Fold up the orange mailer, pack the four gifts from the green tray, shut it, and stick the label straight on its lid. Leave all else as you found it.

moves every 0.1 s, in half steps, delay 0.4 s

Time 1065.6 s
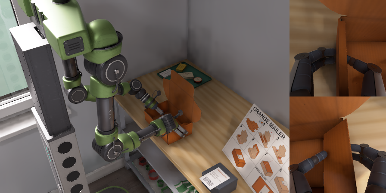C537 R532811588552579534550504413049t500467629i512532631m488532631e448748499 L507819637554580525543499410009t500513629i512488630m488488631e397749600

hold
hold
Rt500500501
Lt500495498
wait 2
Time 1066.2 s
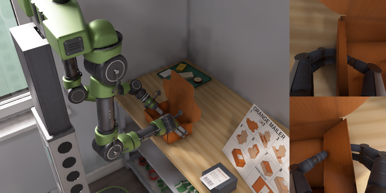C537 R532811587552579534550504413048t500467630i512532631m488532631e448748499 L507819637554580525543499410009t500513629i512488630m488488631e397749600

R502504499i500492500m500492500
R504506499499502498500i500488500m500488500
R503506497497502499500i500500499m500498500
R503508497497502499500t500510496i500499498m500498498
R503508497497502499500t500519491i500495496m500495496
R503508497t500522488i500487494m500488494
R503508497497502499500t500515492
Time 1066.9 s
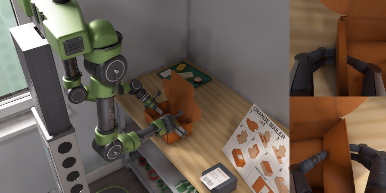C537 R532812587552579533550504413043t500466630i512526631m488526631e448748499 L508819636554580525543499410008t500513630i512488630m488488631e397749600

R502508495497502499500t500511496i500484495m500484495
R500508496497502499500t500507500i500486496m500485496 Lt500496498
R500510496497502499500
R501512497t500508499i500487496m500486496
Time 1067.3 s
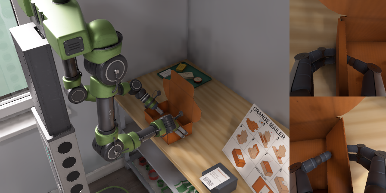C537 R533813587553579532549502413022t500484622i512522627m488523628e448748500 L508819637554580525543499410008t500513630i512488630m488488631e397749600

R501514497498502501500t500509497i500487495m500486495
R501518497498502501500t500510497
R501524497i500487495m500487495
R502528495
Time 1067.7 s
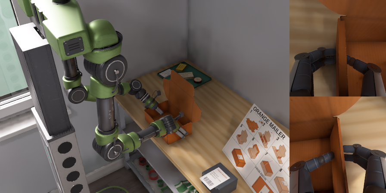C537 R534813585554578530548501412015t500486624i512517627m488517628e448748500 L508819636554580525543499410008t500513630i512488630m488488631e397749600

R502528495
R501526497t500511494i500489497m500489496
hold
hold
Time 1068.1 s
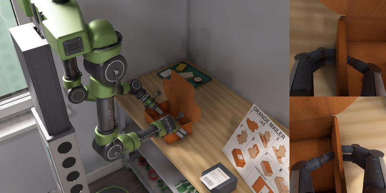C537 R534814585555578529547500412009t500488624i512514627m488514627e448748500 L507819636554580525543499410008t500513630i512488630m488488631e397749600

Lt500496497
hold
hold
L503502501500500500500
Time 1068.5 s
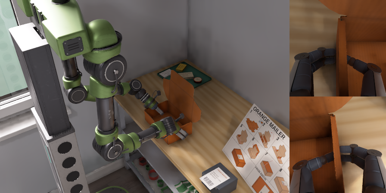C537 R534815584555578529547500412004t500491622i512511627m488512626e449748500 L507819637554580525543499410008t500513630i512488630m488488631e397749600

hold
hold
Lt500496498
L500500500500500500500
hold
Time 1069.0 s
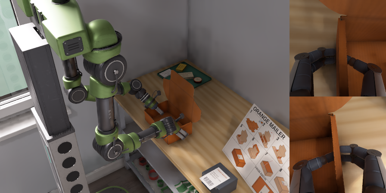C537 R534816584555579529547500412004t500491622i512511627m488512626e449748500 L507819636553581524542499409008t500513629i512488630m488488631e398749601

hold
L501502502
hold
R497516499501498502500 Lt500506499i500492500m500491500
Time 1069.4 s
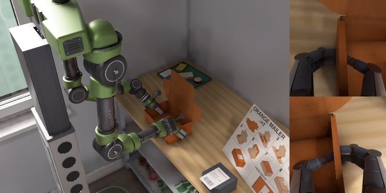C537 R534816584555579529547500412004t500491622i512511627m488512626e449748500 L507819636554581523542498409008t500513629i512488630m488488631e398749600

R500512500501494504500 Lt500516499i500483500m500483500
R500510500502494506500 Lt500522500i500480502m500480501
Rt500509496i500490496m500489496 Lt500519501
Lt500509502i500492501m500492501
R500510500501498502500
L502502499t500499501
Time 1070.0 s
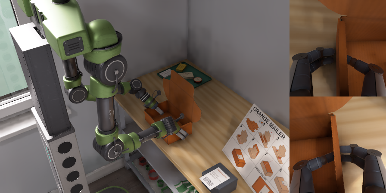C537 R534816584554579530548500412004t500491622i512511627m488512627e449748500 L507819637554581523542498409026t500522629i512478631m488478631e398749600

hold
Rt500509496i500491496m500490496
R501506502500496504500 L502512499
R503502501499494509500t500508497i500491497 L500520500
R503502501502492516500
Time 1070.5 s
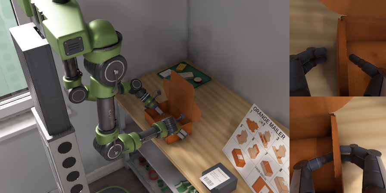C537 R534815584552580530549501413004t500491623i512511627m488512627e449748501 L507819637554581523542498409050t500534631i512467632m488467632e398749600

R503502501505490524500m500491496 L500518500
R503504501509488529500m500490495
R503506501511486532500m500491496
R504506500509486533500t500508496i500492497
R504508500510486535500
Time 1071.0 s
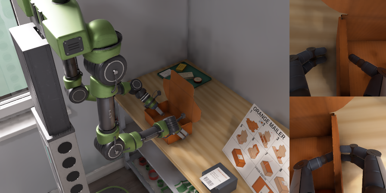C537 R534815584547582532552504415005t500490624i512512628m488512628e451748503 L507819636553582523542498409050t500534631i512467632m488467632e398749601

R504508500510488535500i500493498m500492495
R505510502507488534500t500509495
R503510503498494522500i500494499
R503512503491500510500 L502512499
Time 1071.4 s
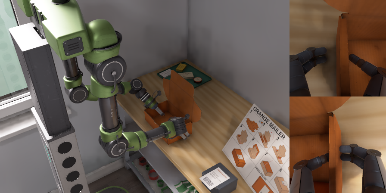C537 R534815584529587539556518419006t500489625i512512628m488512629e456749507 L507820636552582522542498409050t500534631i512467632m488467632e399749601

R503512503491502504500t500511493m500492496 L502504499
L500492500
R503510501 L493466494503496501500
Rt500512492m500491496 L487440490500492504500
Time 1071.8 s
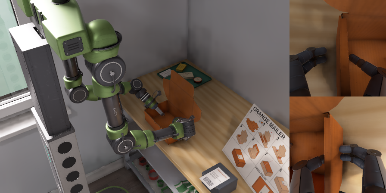C537 R534815584514590542557528422008t500487626i512511627m488512629e462749510 L507820636552582522542498409050t500534631i512467632m488467632e399749601

L481420484499488509500
L477416481498488512500
L481420473498488516500
Ri500492498m500491495 L486428465497490520500
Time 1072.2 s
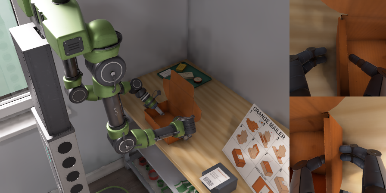C537 R534816584514591539556525421007t500488625i512512628m488512629e462749510 L507817636551583523543499410050t500534631i512467632m488467632e396749600

L496436452497490525500
Ri500492499 L502444441497492529500
L505450433497492531500
L507452431498494533500
